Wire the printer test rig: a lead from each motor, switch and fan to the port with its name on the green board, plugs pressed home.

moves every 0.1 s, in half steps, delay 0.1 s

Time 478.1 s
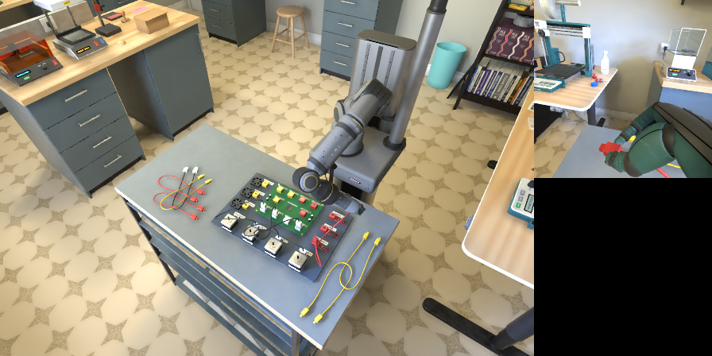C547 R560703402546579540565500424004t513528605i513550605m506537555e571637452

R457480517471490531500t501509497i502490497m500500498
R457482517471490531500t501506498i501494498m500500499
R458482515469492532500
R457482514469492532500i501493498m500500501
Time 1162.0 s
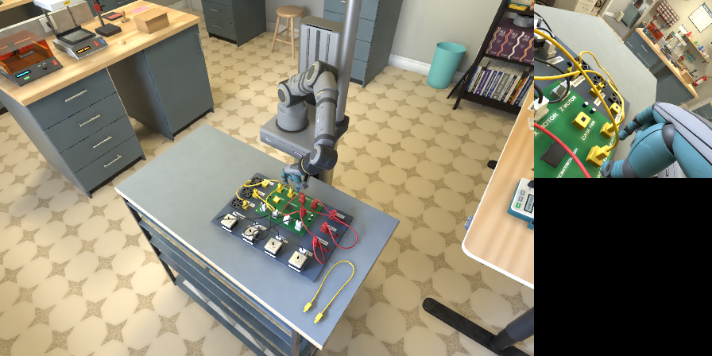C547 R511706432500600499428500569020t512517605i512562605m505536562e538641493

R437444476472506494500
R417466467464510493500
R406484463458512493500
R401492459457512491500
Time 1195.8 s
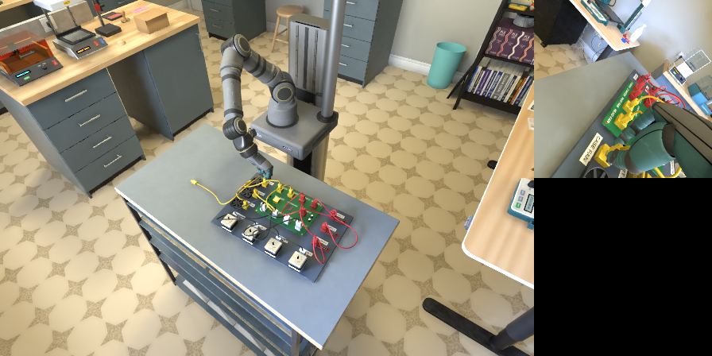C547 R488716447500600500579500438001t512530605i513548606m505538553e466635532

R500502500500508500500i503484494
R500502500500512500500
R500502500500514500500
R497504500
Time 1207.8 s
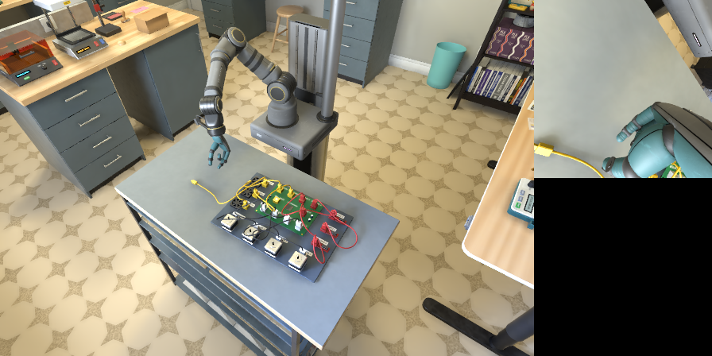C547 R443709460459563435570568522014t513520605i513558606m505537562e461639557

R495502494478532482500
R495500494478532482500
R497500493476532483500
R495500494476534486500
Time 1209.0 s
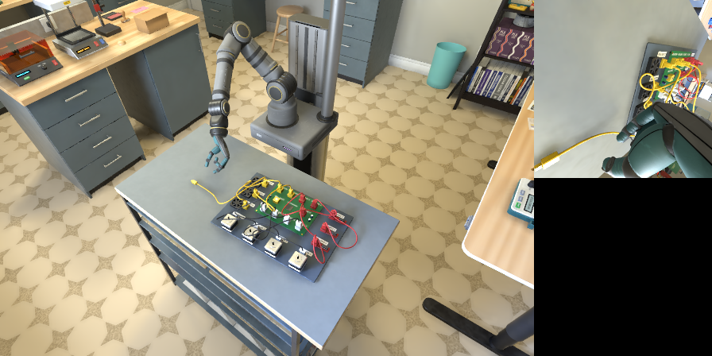C547 R439709456435552445576539448014t513520605i513558606m505537562e466635561

R494498489482540487500
R494498487483540485500
R494498487484540487500
R493500488484540487500
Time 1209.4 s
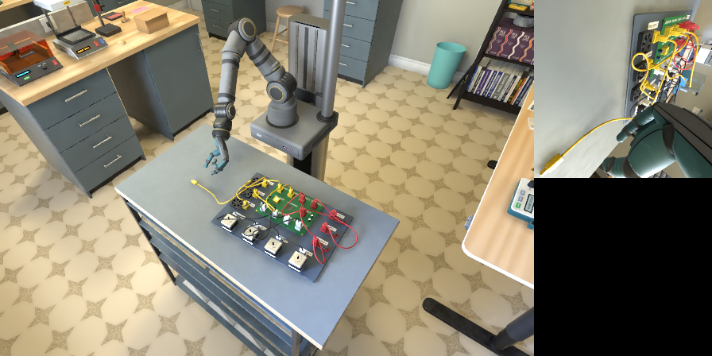C547 R438709455428553455563525427014t513520605i513558606m505537562e473629554

R493498488486542489500
R493498488487542487500
R491496486488544489500
R491496486490544490500
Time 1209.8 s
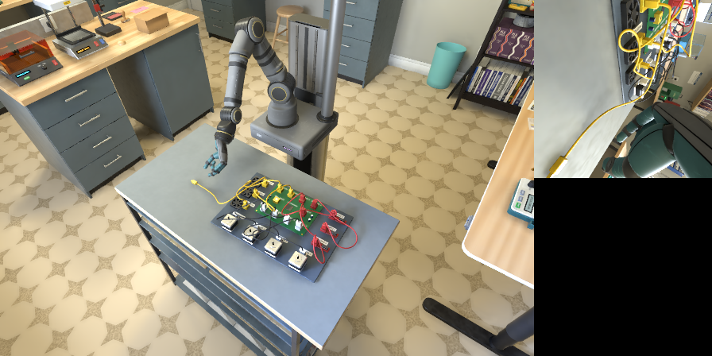C547 R437709453422555470544513411014t513520605i513558606m505537562e480625544

R491496486491544492500e523494456
R493498485491544492500
R491498486492544493500
R491500486495546494500
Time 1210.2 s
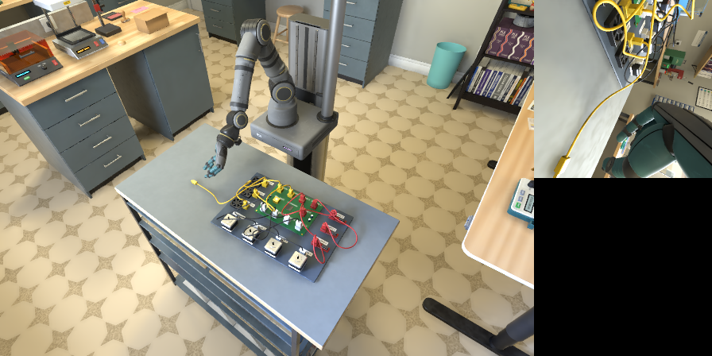C547 R435708451420559490516505401014t513520605i513558606m505537562e485624534

R491498486496546495500
R493502488496546495500
R493502488497546497500
R491506489497548497500
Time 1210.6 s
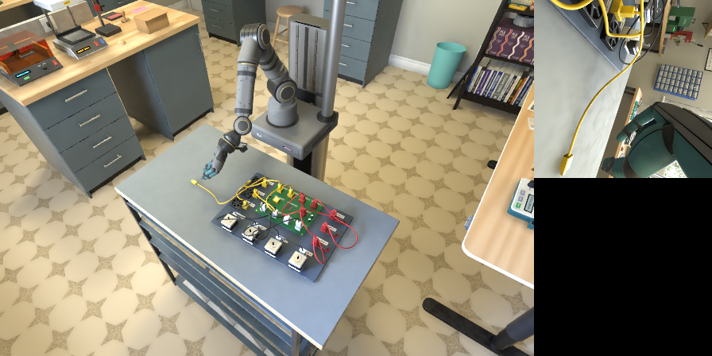C547 R434708449421561507492502400014t513520605i513558606m505537562e484625529

R490508488499546498500
R490510488497546500500e467538452
R490512488498546501500
R489518493498542501500
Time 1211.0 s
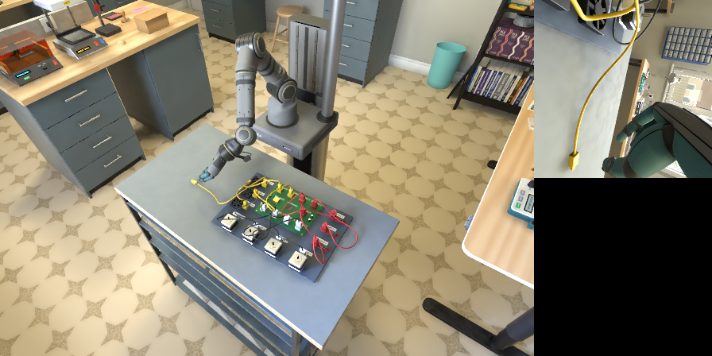C547 R433710448427562529464501407014t513520605i513558606m505537562e480630522

R487526497498534501500
R486532501498522501500
R485532504
hold
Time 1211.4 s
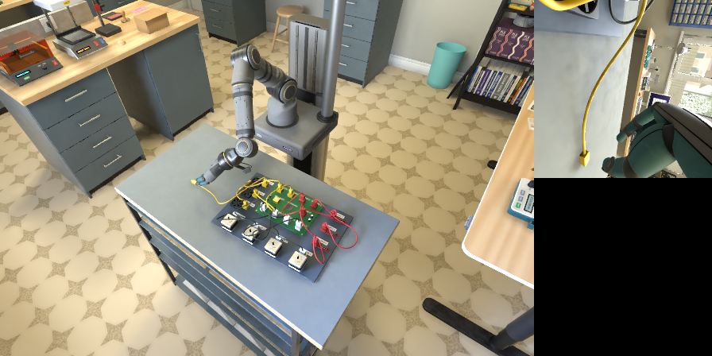C547 R431715447435562544443500418014t513520605i513558606m505537562e475638513

R495510504500500500500
hold
hold
hold
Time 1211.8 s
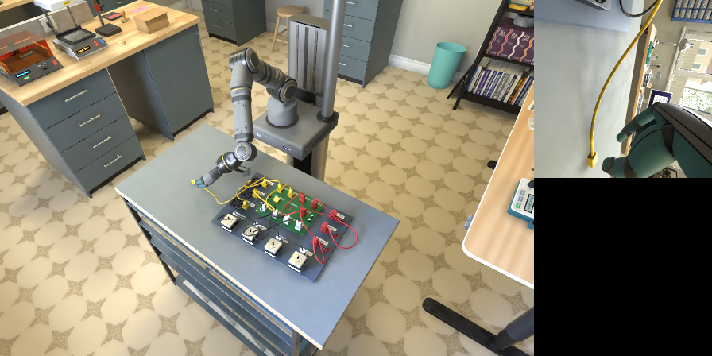C547 R430717448436562545443500418014t513520605i513558606m505537562e474639513

R493502503
R485506510
R474514519501500502500
R466518525
R466522525501500502500
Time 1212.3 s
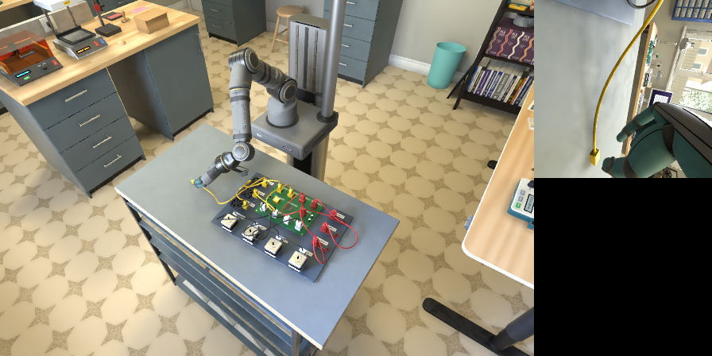C547 R426719450435561545443500418014t513520605i513558606m505537562e473639513

R471524521501500502500
R482526512
R489526506
R495520504
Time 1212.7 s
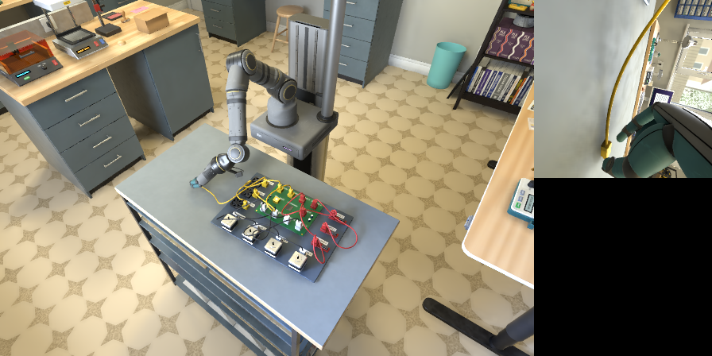C547 R422723453435561545443500418014t513520605i513558606m505537562e472640514

R497512503
R498506501
hold
Ri499500500
hold
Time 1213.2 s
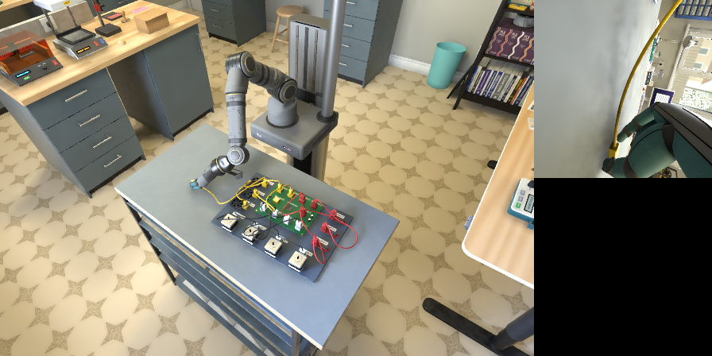C547 R422725453435561545443500418015t512520605i513558605m505537562e471641513

hold
Rt500506500i500494500
Rt501506500
Ri501494500
Rt501506500i501493500
Ri501493500
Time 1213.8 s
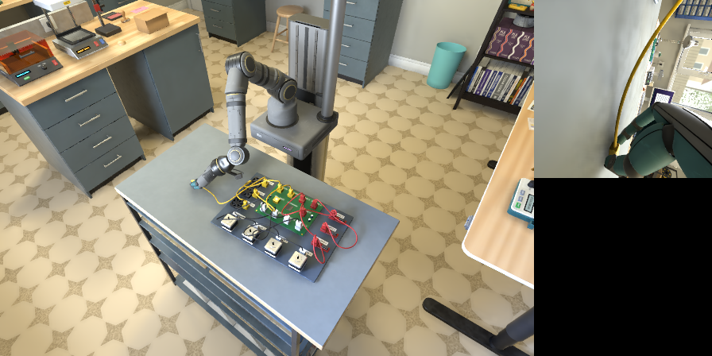C547 R422725453435561545443500418008t512525605i513554606m505537562e471641513

Rt501505500i501493500
Rt500506500i501491499
Rt500503499i501494498
Rt501508497i502489496m500500499
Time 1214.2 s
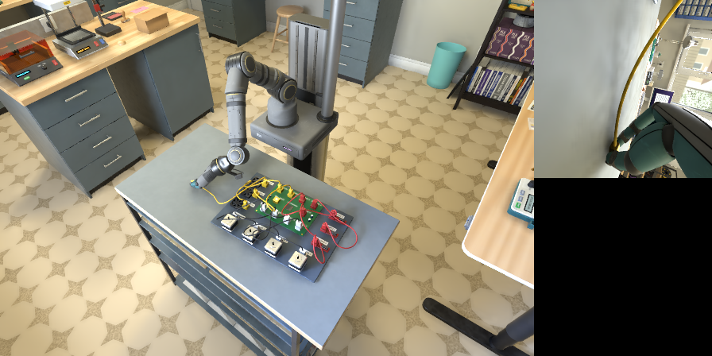C547 R422725453435561545443500418002t512528605i513550607m505537562e471641513

Rt502513495i503485494m500500497
R498498501t502515494i503484493
R500490503i503484494m500500497
R506476501m500500497
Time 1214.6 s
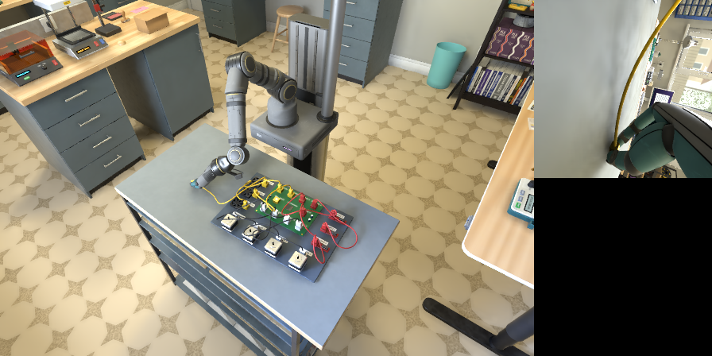C547 R422725453435561545443500418000t513529604i514548606m505537559e471641513

R514456499t501510497i501489496
R522448498t501506498i500492497m500500497
R524448498
R517462499t502507498m500500498
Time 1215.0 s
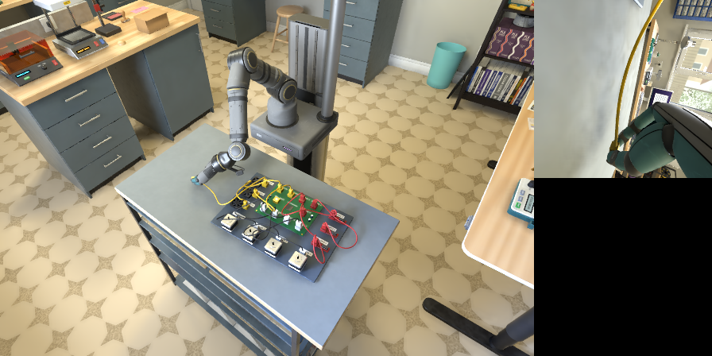C547 R424719453435561545443500418001t512529604i514548606m505537557e473638515

R509478498
hold
hold
hold
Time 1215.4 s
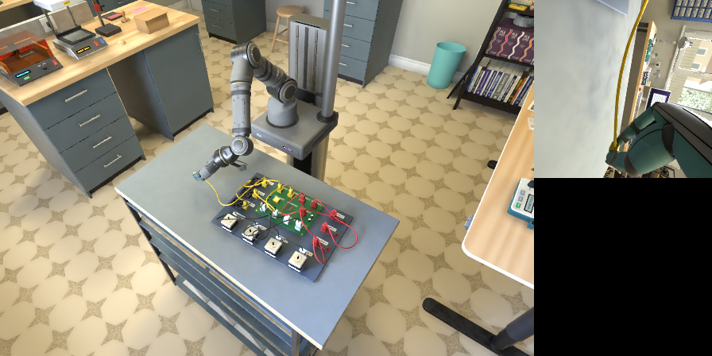C547 R427714453435561545443500418001t513528604i514548606m506537555e476635516

R506490498497504497500
R515476496494510492500
R527456489487520484500e508490509
R537444485484526480500e509488511
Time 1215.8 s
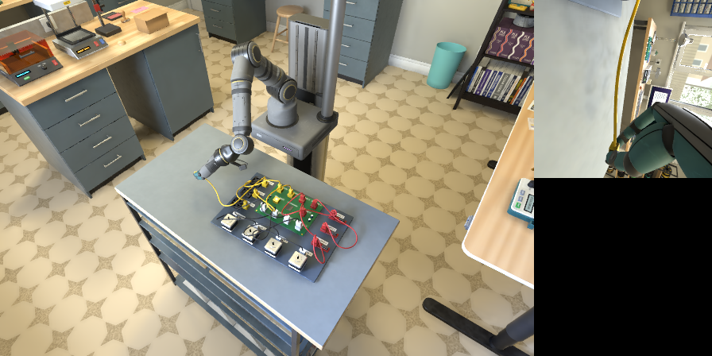C547 R428711452438563546440500420002t513528604i514548606m506537555e476635517

R543440483481532477500
R546446484478532476500
R546458481477534478500
R545468482475532479500
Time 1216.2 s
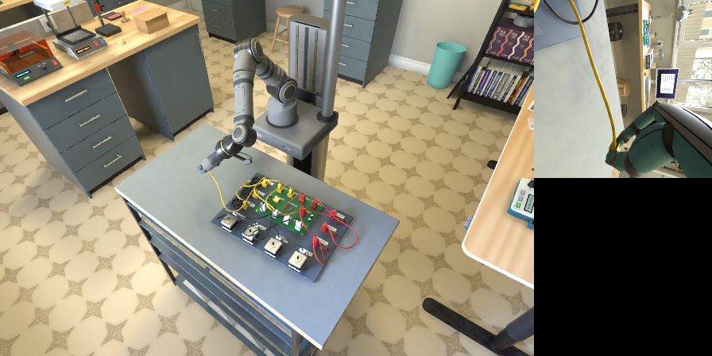C547 R437702449456577547426500432002t513528604i514548606m506537555e478633518

R546476484474534480500
R546478484472534481500
R546478484471534483500
R546478484472532484500
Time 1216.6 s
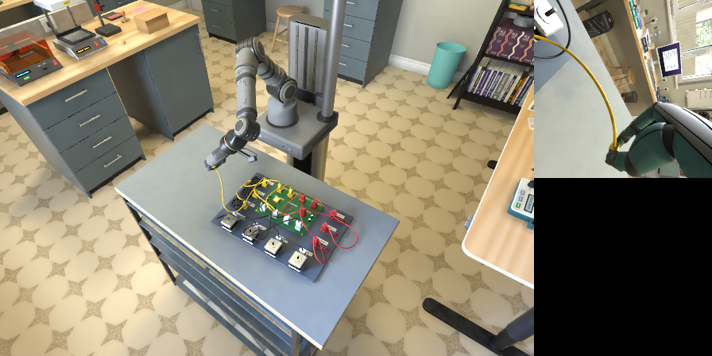C547 R447698445478589539413500451002t513528604i514548606m506537555e480632517

R547478485470532485500
R547480485472532487500
R548480487470532488500
R548480487470532491500
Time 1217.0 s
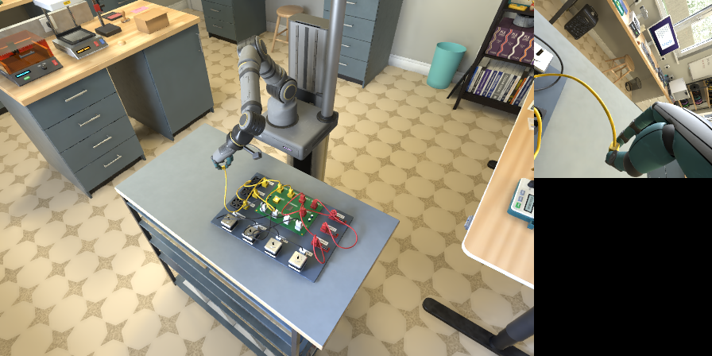C547 R455695443491596527406500467002t513528604i514548606m506537555e482631518

R548482487468534492500
R548488487468534492500
R548494487468534495500
R548496487468532498500
